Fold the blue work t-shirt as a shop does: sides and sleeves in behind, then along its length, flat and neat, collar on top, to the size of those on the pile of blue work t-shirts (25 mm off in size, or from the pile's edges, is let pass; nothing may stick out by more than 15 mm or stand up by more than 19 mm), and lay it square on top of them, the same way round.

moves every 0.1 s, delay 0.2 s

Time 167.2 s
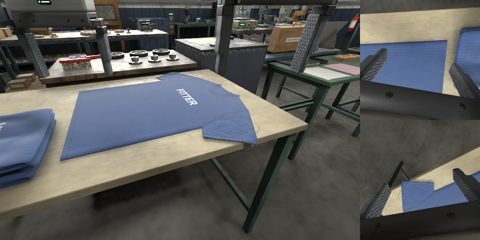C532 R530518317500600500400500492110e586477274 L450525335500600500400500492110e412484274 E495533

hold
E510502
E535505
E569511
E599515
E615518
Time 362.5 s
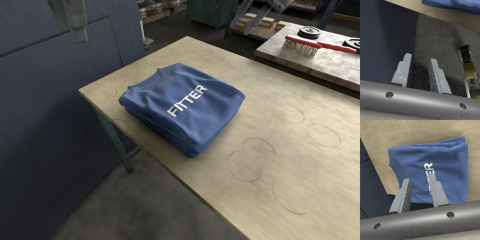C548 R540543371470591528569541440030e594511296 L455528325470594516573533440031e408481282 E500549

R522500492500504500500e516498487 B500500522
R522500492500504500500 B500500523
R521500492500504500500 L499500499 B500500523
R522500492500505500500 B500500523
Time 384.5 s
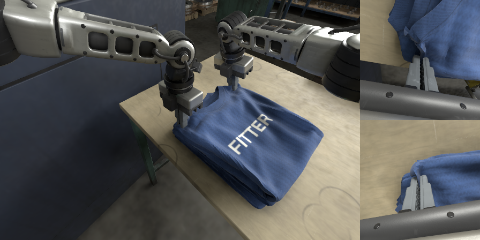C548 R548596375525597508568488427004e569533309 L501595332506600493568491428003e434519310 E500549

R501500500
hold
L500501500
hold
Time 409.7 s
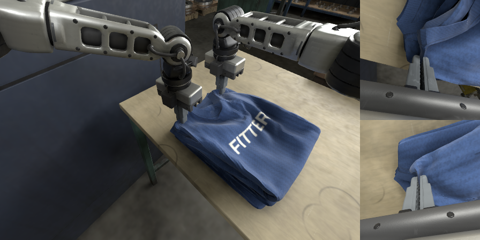C548 R534593367509600498567493426003e569532309 L501593335509600498574492434003e433517309 E500549

hold
R501499502501500500500
R503498504502500499500
R504497505502500498500
R505497506502501498500
R506497507503501498500
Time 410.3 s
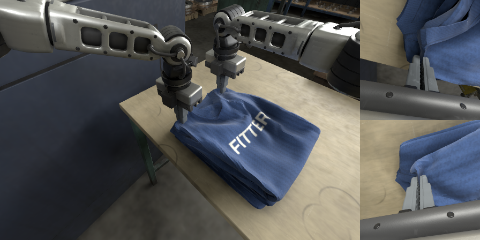C548 R535593369510600500567493426003e570532309 L501593335509600498574492434003e433517309 E500549

R508498508503500498500
R509499509503500497500
R508500509503501497500
R507501509503501498500
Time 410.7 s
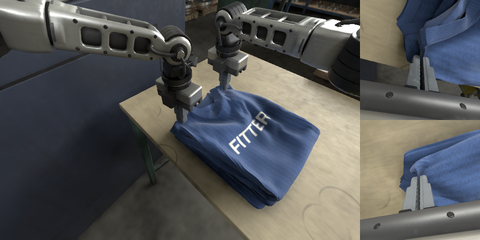C548 R538592372513599504566494425003e569531309 L501593335509600498574492434003e433517309 E500549

R508502509503500498500
R508503508503500498500
R507503507503501498500
R506503506
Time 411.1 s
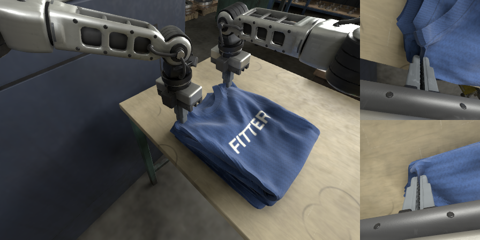C548 R542592376516598508565495424003e568531309 L501593335509600498574492434003e433517309 E500549

R504503505501500499510
R502501504501500499508
R499499503500500500511
R497498504500500500500
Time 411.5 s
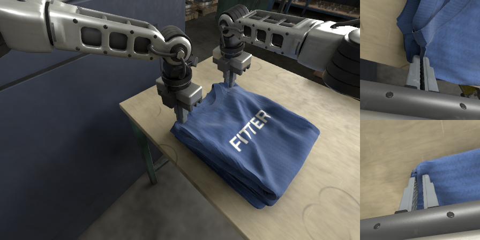C548 R544593378518598510565496424013e568532309 L501593335509600498574493434003e433517309 E500549

R496498504500500500511
R496498505
R496498504
R496495502
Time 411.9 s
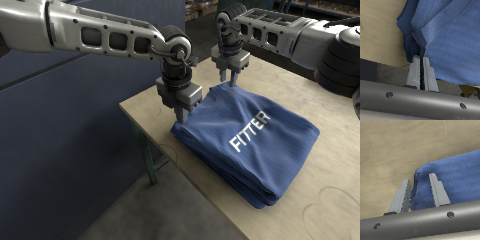C548 R543593380518598510565496424033e565532309 L501593335509600498574492434003e433517309 E500549

R497491500501500501503
R496487498501500502500
R496485497500500502500
R496484497500500502500
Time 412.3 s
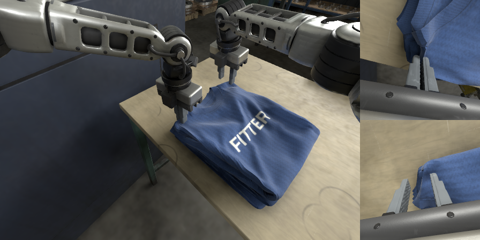C548 R541590380517598511565497424036e563531310 L501593335509600498574492434003e433517309 E500549

R495484497500500502500
R496486497
R497489498500500501503
hold
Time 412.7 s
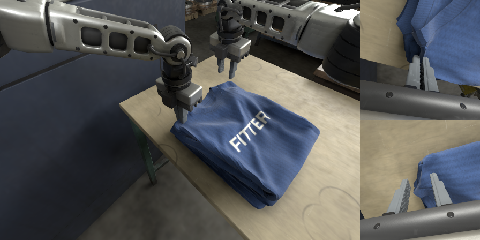C548 R539583379514598511565499424036e565527309 L501593335509600498574492434003e433517309 E500549

R500499500
hold
hold
hold
hold
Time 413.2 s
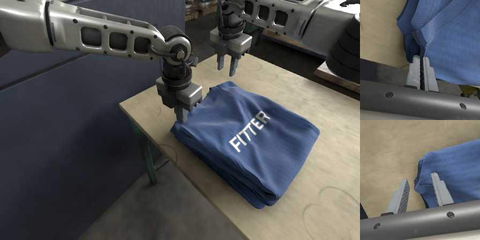C548 R539580379514598511565500424039e566526309 L501593335509600498574492434003e433517309 E500549

R495503499499500500500
R490507497
R488510496498499500500
R488512497497498500503
R488513497497498500500
